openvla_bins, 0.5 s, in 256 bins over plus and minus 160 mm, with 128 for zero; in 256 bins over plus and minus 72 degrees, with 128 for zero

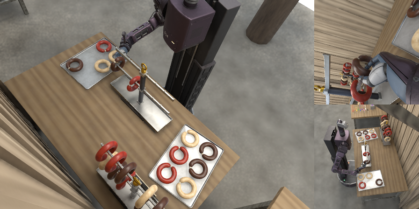R -196 -255 1269, 44 59 -68, -85 53 -8, 9, tips 14 25 104, 13 56 105, 6 38 53, -8 36 47, -18 35 43. Base. Camera 1158, 12 -50 -86

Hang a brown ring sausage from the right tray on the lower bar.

165 164 114 128 128 128 0 128 128 128 128 128 128 128 128 128 128 128 128 128 128 128 128 128 128
